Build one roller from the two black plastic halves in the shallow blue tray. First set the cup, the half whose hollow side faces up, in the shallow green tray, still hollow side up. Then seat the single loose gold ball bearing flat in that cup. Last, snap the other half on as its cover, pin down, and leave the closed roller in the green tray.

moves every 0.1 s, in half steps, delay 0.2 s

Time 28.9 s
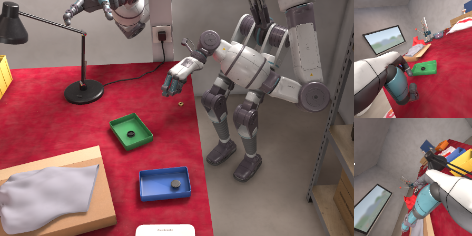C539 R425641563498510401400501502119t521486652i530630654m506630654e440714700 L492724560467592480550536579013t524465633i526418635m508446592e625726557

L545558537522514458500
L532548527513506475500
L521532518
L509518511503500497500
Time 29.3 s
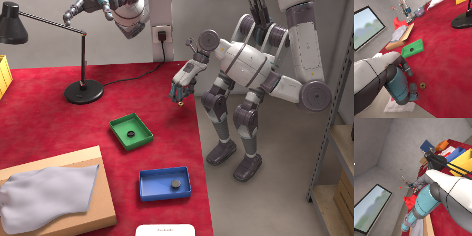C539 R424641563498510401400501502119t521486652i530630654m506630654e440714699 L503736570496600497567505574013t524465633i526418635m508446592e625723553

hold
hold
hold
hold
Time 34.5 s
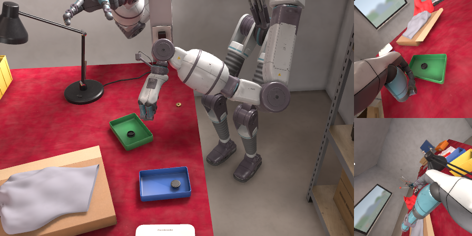C539 R425641563498510401400501502119t521486652i530630654m506630654e440714699 L472732540500600499529502596000t524452633i528435635m509446592e586723552

L514476512487506518500
L531466526480514530500
L545458543475520536500m500500499
L563466558476524532500t500501500i500498500m500500501e625504497
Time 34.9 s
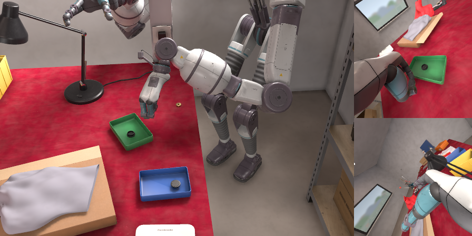C539 R424641563498510401400501502119t521486652i530630654m506630654e440714699 L472730540494600495531507595000t524452633i528435635m509445587e589723552

L571476567481528520500t500507501i499491500m500500503e619494492
L576496568489530504500t500512500i498485500m500500506e604486491
L571516567498530490500t500512501i498485500m500500506e585484492
L565534559509528476500t500508500i499491500m500500503e551478488
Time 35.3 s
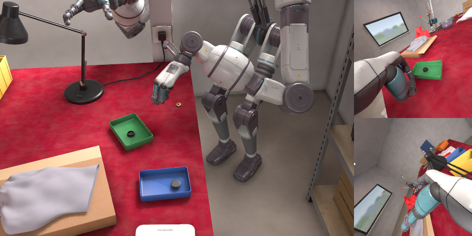C539 R425641563498510401400501502119t521486652i530630654m506630654e440714700 L483723550472594482542529586000t524453633i528433635m509446587e611724552

L556548552518526463500m500500502e521482484
L546554541521520460500t500501499e499490489
L534552534520514464500e491498495
L525544523512506476500e497502503
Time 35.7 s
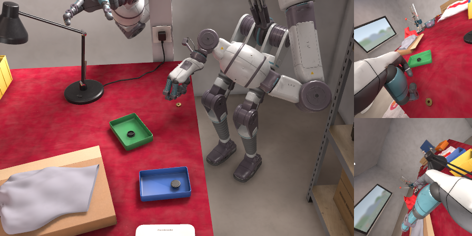C539 R425641563498510401400501502119t521486652i530630654m506630654e440714699 L496729563482598489561520577013t524465634i526419635m509446592e624721550

L517530514
L511518509503500497500
hold
hold
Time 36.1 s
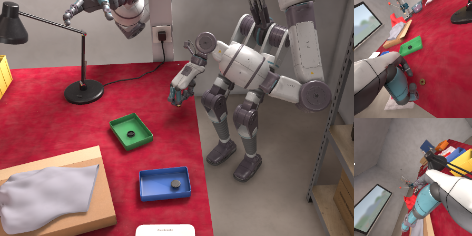C539 R425641563498510401400501502119t521486652i530630654m506630654e440714699 L502738568499600498567502574013t524465633i526419635m509446593e624721550

hold
hold
hold
L491506508
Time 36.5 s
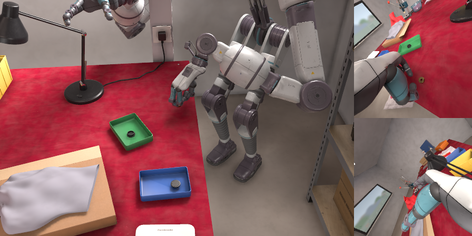C539 R424641563498510401400501502119t521486652i530630654m506630654e440714700 L503739569499600499567502574013t524465633i526419635m509446593e624721550

L480512515
L476520519
L480524517
L491526511
L496520505
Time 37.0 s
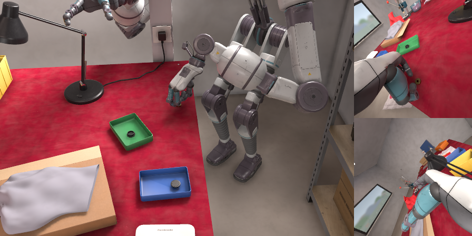C539 R425641563498510401400501502119t521486652i530630654m506630654e441714699 L500741571499600499567501574013t524465633i526419635m509446593e621723552

L500512500
hold
hold
hold
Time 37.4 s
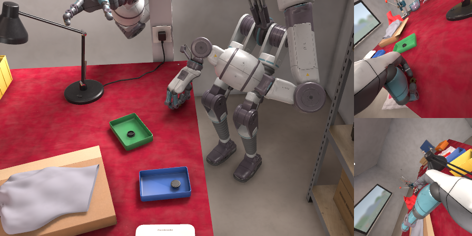C539 R425641563498510401400501502119t521486652i530630654m506630654e441714699 L499745573499600499567502574013t524465633i526419635m509446593e621725554

R500500500 L500500500
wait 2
Lt500497500i500503500
Lt500495500i500505500
hold
Li501505500
Li501505500
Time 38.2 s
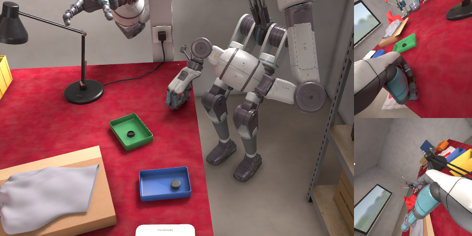C539 R424641563498510401400501502119t521486652i530630654m506630654e441714700 L499745573499600499567502574008t524462633i526422635m509446593e621725554

Lt500504500i500502500
Lt500502499i500501499m500500499
Lt500499498i500502498m500501496
Lt501496499i501503499
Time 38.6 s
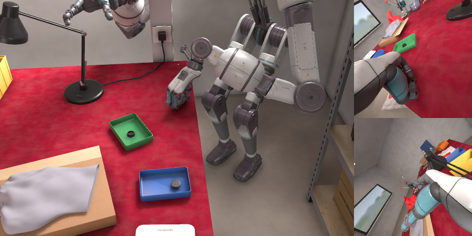C539 R424641563498510401400501502119t521486652i530630654m506630654e441714700 L499745573499600499567502574006t524462633i527425636m509446593e621725554

Lm500500496
Lm500500496
L500500500i500504499m500500496
L500498500t500496499m500500496
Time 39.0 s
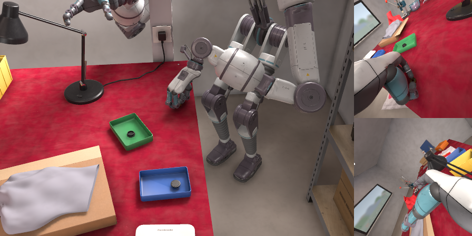C539 R425641563498510401400501502119t521486652i530630654m506630654e441714700 L499745573499600499567502574005t524462633i527426635m509446589e621725554

Lm500500496
L500498500
L500496500m500499497
hold
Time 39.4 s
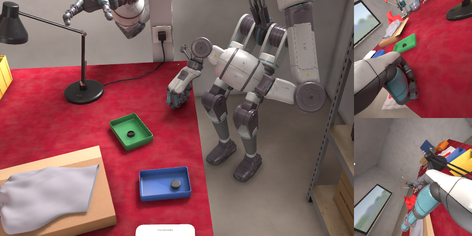C539 R424641563498510401400501502119t521486652i530630654m506630654e441714700 L499745573499600499567502574005t524462633i527426636m509446583e621725554

L500494500
L498484499e491494489
L497468497
L486454486
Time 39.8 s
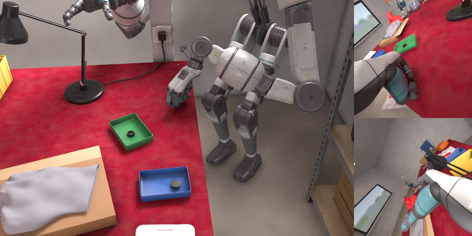C539 R424641563498510401400501502119t521486652i530630654m506630654e441714700 L499744573499600499567502574006t524462633i527426636m509445581e621725554

L470448464500496500500
L452452442498488499500
L441468430498480499500e430488484
L435482425500474500500e428490489
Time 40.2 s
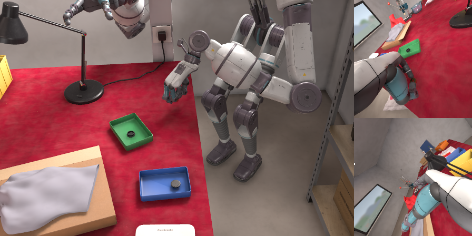C539 R425641563498510401400501502119t521486652i530630654m506630654e440714699 L495735568499600499566502575006t524462633i527426636m509445581e615723551

L433492421500468500500e427494497
L436498421500464500500e425498502
L435502422497464500500e424496504
L436508423497464500500e427496507
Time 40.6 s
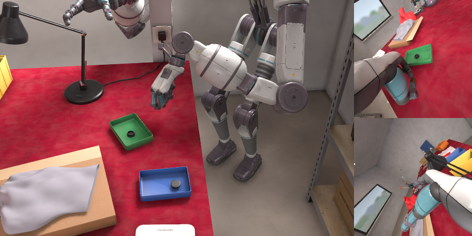C539 R425641563498510401400501502119t521486652i530630654m506630654e441714699 L482731553500600499550501586006t524462633i527426636m509445581e601721549

L435512425497462500500e425494508
L441520430497464500500e431494510
L448526438496468502500e441494511
L460528451496476502500
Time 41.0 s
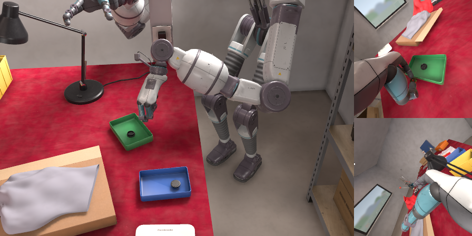C539 R424641563498510401400501502119t521486652i530630654m506630654e440714699 L469733537500600499527501596006t524462633i527426636m509445581e586720550

L473526467499484502500
L487518481499492502500
L495510491
hold
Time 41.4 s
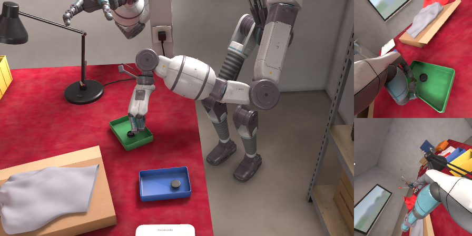C539 R424641563498510401400501502119t521486652i530630654m506630654e440714699 L462738529500600499512501599006t524462633i527426636m509445581e576719552

hold
hold
hold
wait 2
L496498502494500501500t500494498i501506497
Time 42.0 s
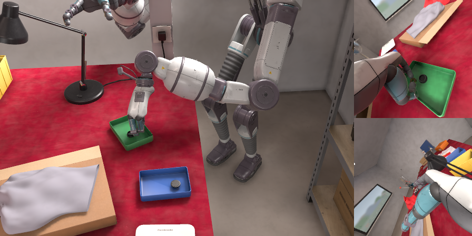C539 R424641563498510401400501502119t521486652i530630654m506630654e440714699 L462739528500600498511502599006t524462633i527426636m509445581e575719552

L490496499489500501500t500493497i501507496m500499499
L483498499482500503500m500499498
L477500499477500502500i501507497
L474504499472500503500t501493498i501506498
L474504499472500503500m500500499
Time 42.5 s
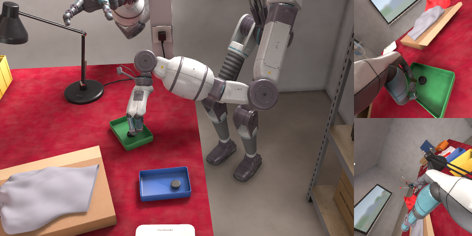C539 R424641563498510401400501502119t521486652i530630654m506630654e440714699 L460738527499600491511509599006t524462633i527427635m509444580e574719552

L480508499477500502500
L484506500485500503500t501493497i501507497
L493508499t501494497i501506497
L499510502t501496498i501504498
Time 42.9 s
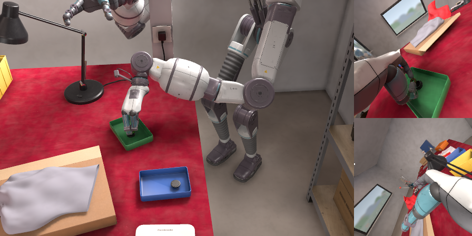C539 R424641563498510401400501502119t521486652i530630654m506630654e440714699 L455739527498597474511526596006t524461634i527426636m509444579e572719553

L502510501m500500501
L502508504m500501502
L501504506e503498497
L501502508
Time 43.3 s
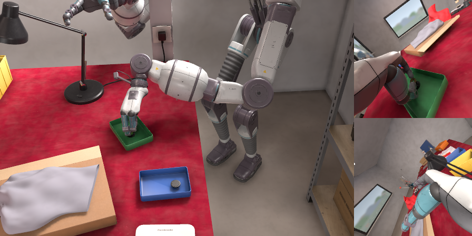C539 R424641563498510401400501502119t521486652i530630654m506630654e440714699 L454740527497596471511529595006t524462634i527427636m509444579e571719554

L501502508503500500500
L501502508506500499500
L502500507511500499500
L502500507514500499500
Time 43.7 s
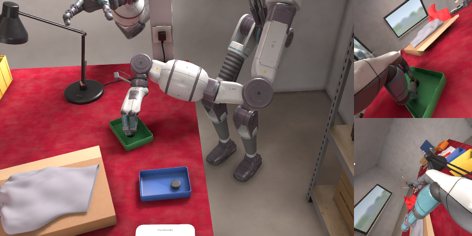C539 R424641563498510401400501502119t521486652i530630654m506630654e440714699 L454741528497596471511529595006t524462634i527426636m509445581e572719553

L501500506515500497500
L501500506515500497500
L499500504515500497500
L501502506514500499500
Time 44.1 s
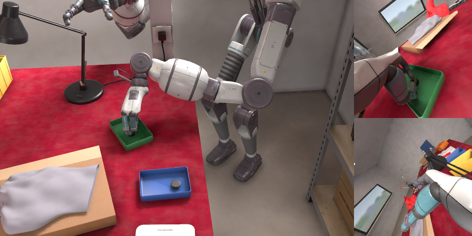C539 R425641563498510401400501502119t521486652i530630654m506630654e440714699 L455741530498598480511520597006t524462634i527426636m509445581e571720554

L499502504514500499500
L502502504511500499500
L500502503511500499500
L502502504511500499500
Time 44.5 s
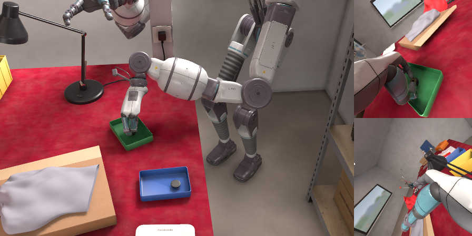C539 R424641563498510401400501502119t521486652i530630654m506630654e440714699 L455742531499599490511510599006t524462634i527426636m509445581e570720555

L500502503508500499500
L500502503506500499500
hold
L499504502m500500501
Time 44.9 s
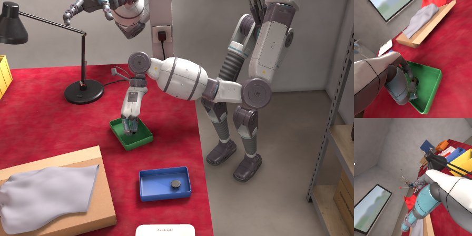C539 R424641563498510401400501502119t521486652i530630654m506630654e440714699 L455742532500600497511503599006t524462634i527426636m509445581e569720556

hold
Lt501494498i501505498m500499500
Lm500499498
Lt501493497i501506497
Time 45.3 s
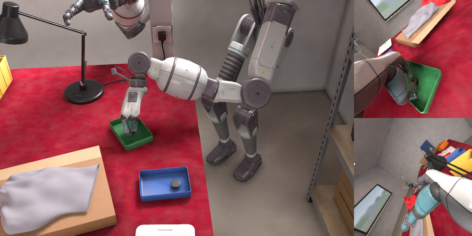C539 R425641563498510401400501502119t521486652i530630654m506630654e440714699 L455742533500600498511502599006t524462634i527427635m509445581e569720556

Lt501492497i501507497
Lm500500499
Lt501491496
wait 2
Lt500496498i500504498
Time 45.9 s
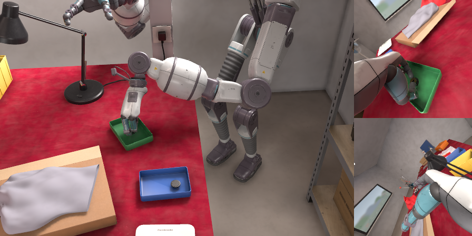C539 R425641563498510401400501502119t521486652i530630654m506630654e440714699 L455742533500600498511502599006t524462634i527427635m509444579e569721556

L500502500t500500501i500501500
Lt500501500i500499500
Lt500501500
Lt500502500i500498500
Li500498500
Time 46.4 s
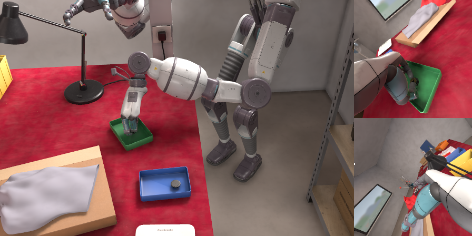C539 R425641563498510401400501502119t521486652i530630654m506630654e440714699 L455742533500600498511502599006t524462634i527427635m509444579e569720556

Lt500507500i499493500m500500501
Lt501509501i499490500m500501506
Li499493500m500502509
Lt500505500m500502509
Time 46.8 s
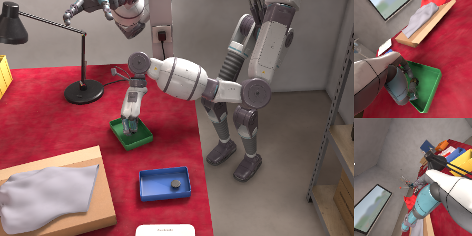C539 R424641563498510401400501502119t521486652i530630654m506630654e440714699 L455742533500600498511502599010t524464633i527424635m509444579e569721556

Lt500500499m500500507
Lt500497499m500499505
L500496500
L500494500t500497500m500500502
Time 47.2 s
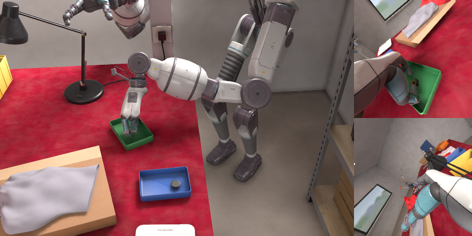C539 R424641563498510401400501502119t521486652i530630654m506630654e440714699 L455742533500600498511502599020t524472633i526417635m509446589e569721556

L501484498t500497500
L501472498e495486488
L507454488497498503500
L520440473494496510500
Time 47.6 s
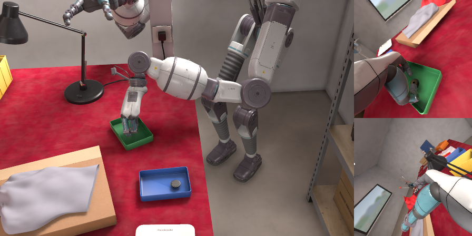C539 R424641563498510401400501502119t521486652i530630654m506630654e440714699 L455741533500600498511502599016t525468633i526417635m509446592e569720556

L535434459486492523500t499503500i499498500
L541434451479486535500
L547440443473478545500e580514486
L551448436470472551500t500501500i500499500e587518492
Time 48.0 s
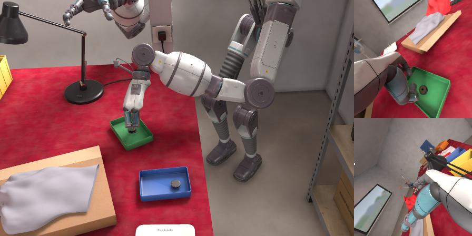C539 R424641563498510401400501502119t521486652i530630654m506630654e441714700 L458730528492599493508507599015t525467633i526417635m509446592e573718552

L556458427470468551500e585520501
L560470419476466548500e575522510
L563484415482464540500e559518510
L564498410493462528500e540512508
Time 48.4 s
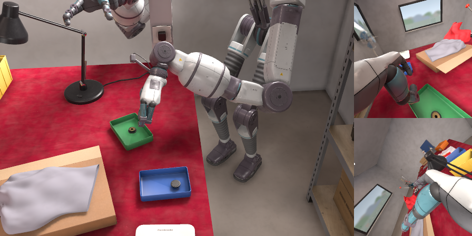C539 R424641563498510401400501502119t521486652i530630654m506630654e440714700 L467718514465589471485525596019t524469633i525415635m509446593e589722550

L563510412500462518500e523508506
L561518415507462514500e510506506
L558528421515462504500e493504505
L553534424525462495500e470496498
